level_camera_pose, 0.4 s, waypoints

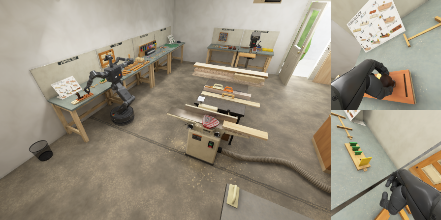R -1128 1224 3259, 0 100 -1, -100 0 -5, 6, tips 18 32 106, 18 62 108, 6 43 74, -10 40 66, -22 39 59. L -1416 1347 2393, 0 100 1, 99 0 -14, 36, tips 15 -23 125, 24 -71 126, 6 -75 126, -10 -40 66, -21 -39 59. Base. Camera 2289, -1 59 80, 100 1 0
R218806999500600499400500495006t500500500i500500500m500500500r500500500l500500500 L146837848500600501599500486036t500500500i500500500m500500500r500500500l500500500 B500500500

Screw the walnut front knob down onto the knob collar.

Rt500499500 L146837848500600500596500471017t502468489i498519495m499518494r500500497l501500497
